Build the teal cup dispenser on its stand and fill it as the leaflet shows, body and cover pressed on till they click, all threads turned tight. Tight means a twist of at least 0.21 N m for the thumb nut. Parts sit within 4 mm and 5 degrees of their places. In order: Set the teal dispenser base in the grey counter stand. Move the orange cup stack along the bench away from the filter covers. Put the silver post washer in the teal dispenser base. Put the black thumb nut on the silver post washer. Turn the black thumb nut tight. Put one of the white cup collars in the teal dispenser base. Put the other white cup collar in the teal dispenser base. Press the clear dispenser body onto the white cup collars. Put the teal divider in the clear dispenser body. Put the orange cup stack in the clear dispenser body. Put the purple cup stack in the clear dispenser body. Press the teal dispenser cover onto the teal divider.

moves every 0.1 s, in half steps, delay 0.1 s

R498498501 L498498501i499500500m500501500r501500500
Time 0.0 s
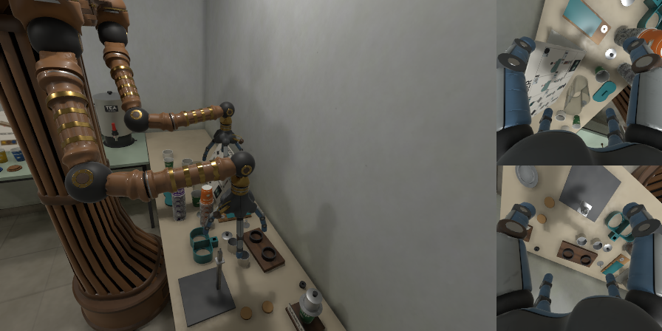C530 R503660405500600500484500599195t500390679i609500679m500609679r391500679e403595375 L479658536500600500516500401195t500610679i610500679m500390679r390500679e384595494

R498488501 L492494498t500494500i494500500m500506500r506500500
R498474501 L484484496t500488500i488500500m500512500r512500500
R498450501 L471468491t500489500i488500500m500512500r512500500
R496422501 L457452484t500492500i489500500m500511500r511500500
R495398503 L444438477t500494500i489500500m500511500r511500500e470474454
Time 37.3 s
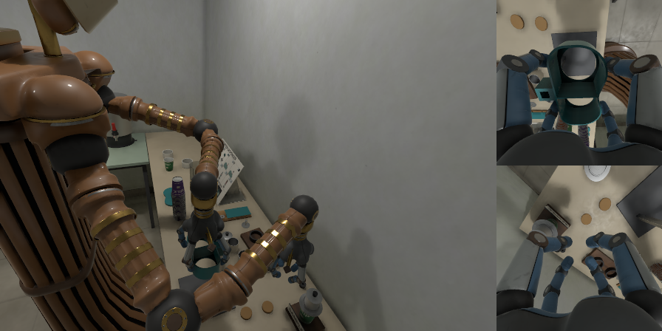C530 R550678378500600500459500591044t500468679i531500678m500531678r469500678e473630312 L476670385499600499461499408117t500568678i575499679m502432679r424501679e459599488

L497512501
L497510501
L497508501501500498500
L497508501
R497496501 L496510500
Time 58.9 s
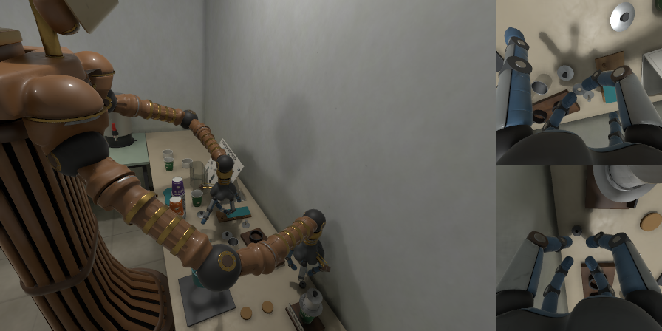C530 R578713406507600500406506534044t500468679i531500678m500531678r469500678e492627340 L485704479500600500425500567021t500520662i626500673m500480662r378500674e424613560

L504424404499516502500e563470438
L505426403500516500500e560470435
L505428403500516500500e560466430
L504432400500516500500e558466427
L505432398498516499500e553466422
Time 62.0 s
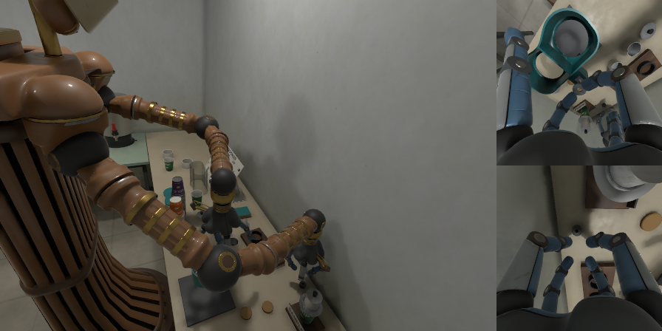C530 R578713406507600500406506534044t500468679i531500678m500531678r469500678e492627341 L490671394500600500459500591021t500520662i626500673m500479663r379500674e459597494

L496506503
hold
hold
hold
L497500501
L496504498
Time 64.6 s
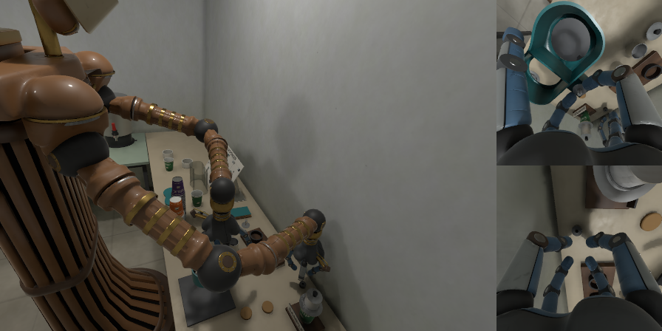C530 R578713406507600500406506534044t500468679i531500678m500531678r469500678e492627341 L490679394500600500459500591024t500522663i626500673m500478662r379500674e459601493

Lt500505500i515500489r485500491
Li512500491r488500492
Li508500494r490500493
Li505500496r492500494
Lr495500496
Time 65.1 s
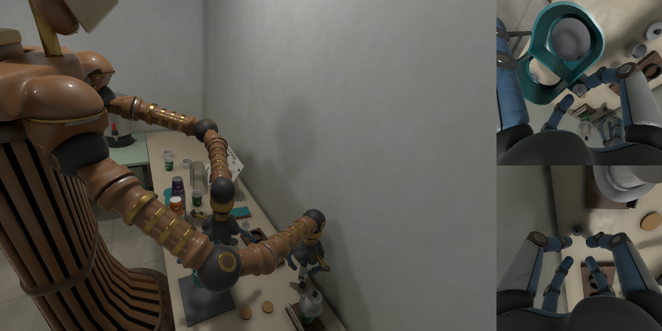C530 R578713406507600500406506534044t500468679i531500678m500531678r469500678e492627341 L490679394500600500459500591038t500529662i644500659m500471662r359500662e459600493

hold
Li501500499
hold
L497494501
L497488501
L497474501
L497458501
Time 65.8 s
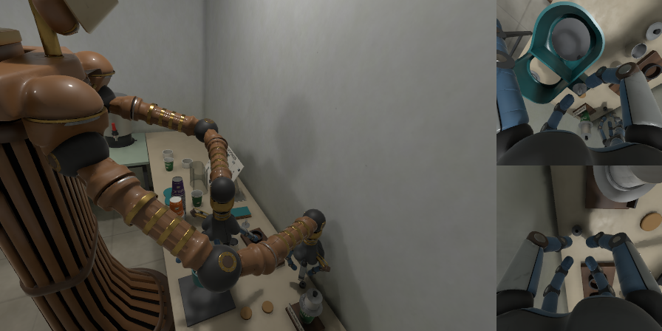C530 R578713406507600500406506534044t500468679i531500678m500531678r469500678e492627341 L490678394500600500459500591038t500529662i646500658m500471662r355500658e459600493

L497450501
L497450501
L496462503
L497476501e504486493
L497488501e503488495
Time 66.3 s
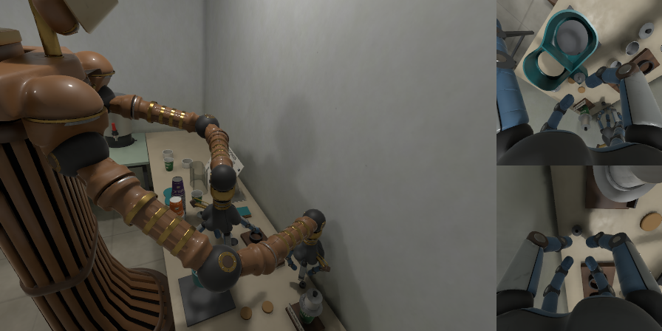C530 R578713406507600500406506534044t500468679i531500678m500531678r469500678e492627341 L490667394501600500459500591038t500529662i646500658m500471662r355500658e460595494

hold
hold
hold
Lt500503503i498500501m500497503r501500501
Lt500520513i490500507m500479513r509500507
Lt500546519i478500515m500450520r522500515
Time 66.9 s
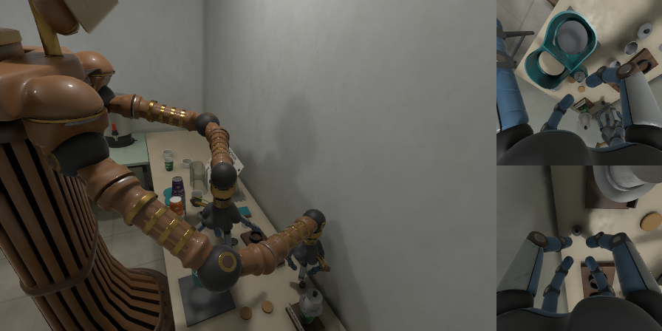C530 R578713406507600500406506534044t500468679i531500678m500531678r469500678e492627340 L490666394500600500459500591042t500531665i644500659m500469665r355500659e460593494

Lt500564513i471500517m500431513r530500517
Lt500553503i474500514m500447503r526500513
Lt500535497m500466496
Lt500516497
hold
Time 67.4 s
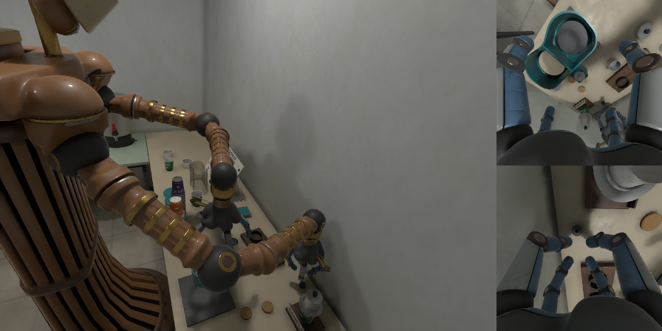C530 R578713406507600500406506534044t500468679i531500678m500531678r469500678e492627340 L490666394500600500459500591192t500607680i611500678m500395680r389500678e460593494

hold
hold
R500502500 L490488506496498498500t500495500i497500500m500501499r503500500
R501508498 L481480515493492496500t500489500i492500500m500507499r508500500
R505518498500498500500 L467476532483480493500t500488500i489500500m500511500r512500500
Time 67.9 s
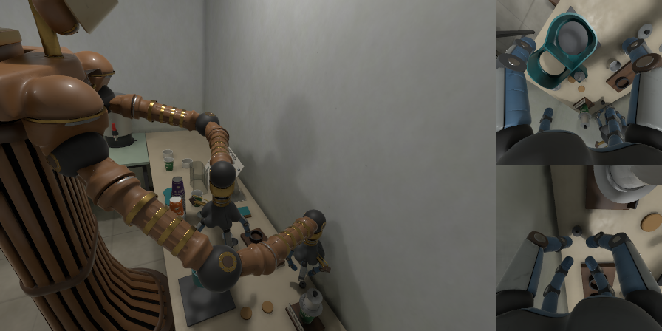C530 R579713406507600500406506534044t500468679i531500678m500531678r469500678e493627341 L489664395501600498458502591195t500607679i608500679m500392679r392500679e460593495

R509526496 L451478549472470489500t500491500i489500500m500512500r512500500
R512532495 L439482558463464489500t500494500i489500500m500512500r512500500
R511534492 L437486559457458491500t500495500i489500500m500511500r512500500e436570640
R508534493 L438492555455458494500t500495500i489500500m500511500r512500500e420580632
R506532494 L443496551456462497500t500494500i489500500m500512500r512500500
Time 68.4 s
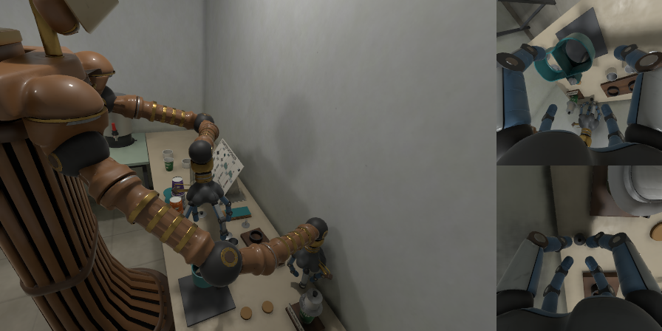C530 R582722405506600500406506533044t500468679i531500678m500531678r469500678e493629345 L476659407516594471433532567162t500592679i589500679m500411679r412500679e450605526

R502530496 L446500546458466498500t500493500i489500500m500512500r512500500
R499524497 L449502545459470501500t500492500i489500500m500512500r512500500e386582598
R497520501 L449504545460472503500t500491500i489500500m500512500r512500500e387548601
R497518501 L450508546462476502500t500491500i489500500m500512500r512500500e382536593
R497516501 L450514546466480504500t500491500i488500500m500512500r512500500e380528583
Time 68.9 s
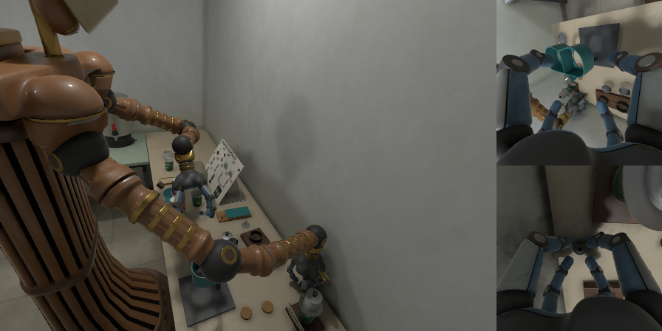C530 R583730404506600501406506534044t500468679i531500678m500531678r469500678e493632349 L463659419530577444418551526131t500580679i573500679m500429679r430500679e421626554

R497512501 L459516535475486505500t500491500i488500500m500512500r512500500e402516563
R498506499 L473516520485492503500t500491500i488500500m500512500r512500500e435512536
R498504499 L486514509492496502500t500489500i487500500m500512500r512500500
Lt500488500i487500500m500512500r512500500
Lt500488500i487500500m500512500r512500500
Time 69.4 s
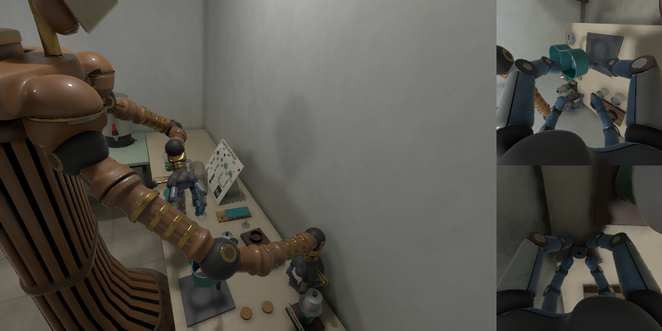C530 R583733404507600501406506534044t500468679i531500678m500531678r469500678e492633350 L456662425535567434415553508102t500567679i556500679m500446679r446500679e398633568

Lt500487500i487500500m500513500r512500500
R497496501 Lt500487500i487500500m500513500r513500500
Lt500487500i487500500m500513500r513500500
Lt500487500i486500500m500513500r513500500
Lt500487499i486500499m500513499r513500499
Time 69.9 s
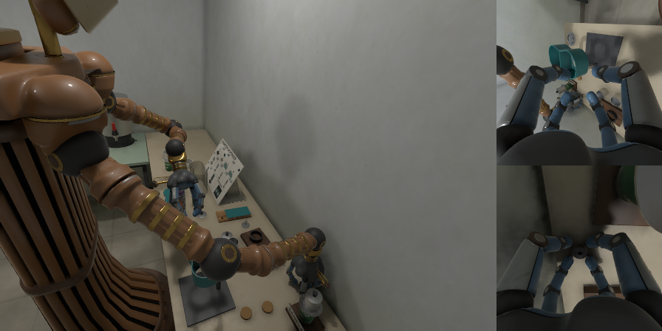C530 R583733404507600501406506533044t500468679i531500678m500531678r469500678e492633351 L456663425535567434415552509058t500544679i535500680m500466679r467500679e398633568

Lt500487499i486500499m500514499r513500499
Lt500487499i488500499m500512499r511500499
Lt500489500i494500500m500505500r505500500
Lt500489501i496500500m500504500r504500500
Lt500500499i497500499m500503499r503500499
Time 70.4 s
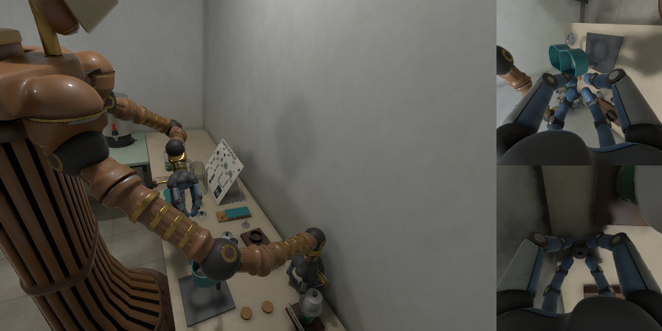C530 R583733404507600501406506534044t500468679i531500678m500531678r469500678e492633351 L456663425535567434415552509022t500524679i518500679m500482679r482500679e398633568

Lt500498497i491500496m500509496r509500496
Rt500502500i499500500m500499500r501500500 Lt500495500i499500500m500501500r501500500
Rt500505500i496500500m500496500r504500500 Lt500496500i498500499m500502499r501500499
Lt500496499i496500498m500504498r503500498
Rt500505500i496500500m500496500r504500500 Lt500499500i502500501m500498501r498500501
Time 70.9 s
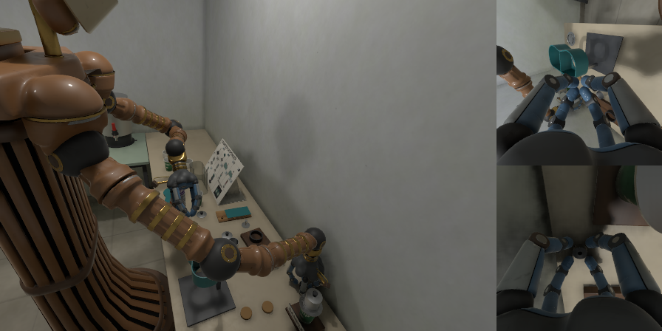C530 R583733404507600501406506534039t500471679i529500678m500529678r471500678e492633351 L456663425535567434415552509012t500518678i514500678m500487677r486500677e398633568

Rt500505500i496500500m500496500r504500500 Li500499500m501500500r500500501
Rt500505500i496500500m500496500r504500500 Lt500497499i496500498m500504498r504499498
Rt500505500i496500500m500496500r504500500 Lt500501501i502500501m500498501r498500501
Rt500505500i496500500m500496500r504500500 Lt500500501m500497502
Rt500501500i495500500m500499500r504500500 Li504500502m500496502
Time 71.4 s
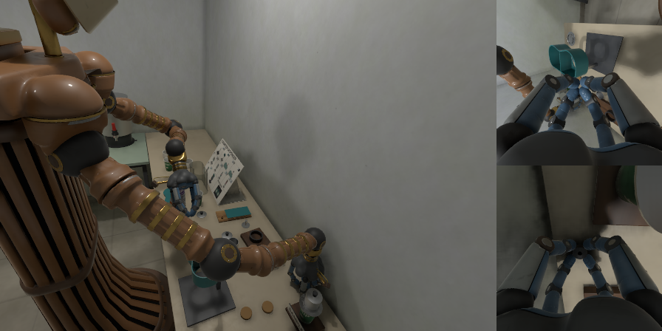C530 R583733404507600501406506534027t500478679i524500679m500524679r476500679e492633351 L456663425535567434415552509010t500516678i513500678m500487677r486500677e398633568

Rt500499499i501500500m500501500r505500500 Li502500501
Rt500503499i498500499m500497499r501500499
Rt500507498i493500497m500492497r505500497
Rt500508497i490500495m500490495r508500495
Rm500491496
hold
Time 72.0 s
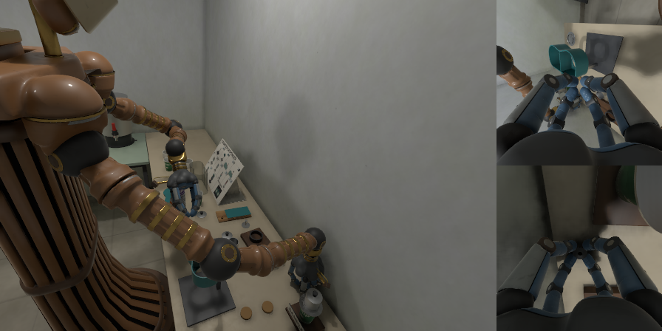C530 R583733404507600501406506534024t500480679i523500679m500523679r479500678e492633351 L456663425535567434415552509013t500516679i516500679m500484679r484500679e398633568

Ri492500496
Rm500491496
hold
hold
R492484502
R486468506
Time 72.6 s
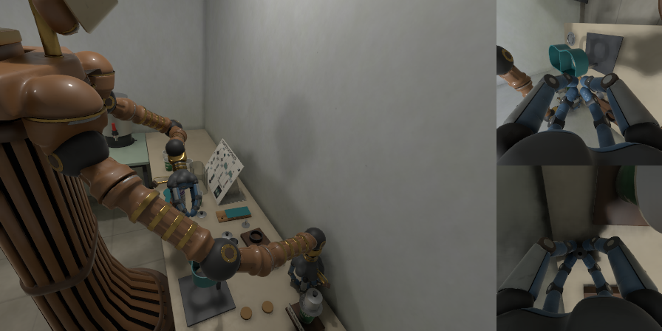C530 R583733404507600501406506534024t500480679i523500679m500523679r479500678e492633351 L456663425535567434415552509013t500516679i516500679m500484679r484500679e398633568

R476444507499496502500
R460426508499490502500e499480459
R439414504497480501500t500507496m499490495e490478438
R420410496499472502500t500508496i490501495m499489494r508499496e483480430
R412412494498464504500i489501495m499487494r509499496
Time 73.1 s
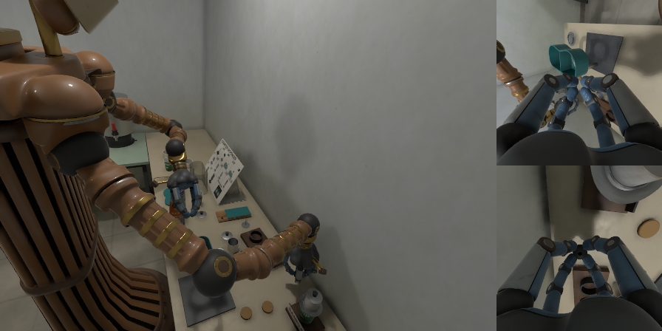C530 R572715405507600500403507523023t500480679i522500679m500523679r479500678e490630338 L456663425535567434415552509013t500516679i516500679m500484679r484500679e398633568

R410416490497458505500t500509495r510499495
R407420491496454507500i489500495m500487494r510500495
R408422489497452505500
R407424491497452505500
R408424489496450507500e492456452
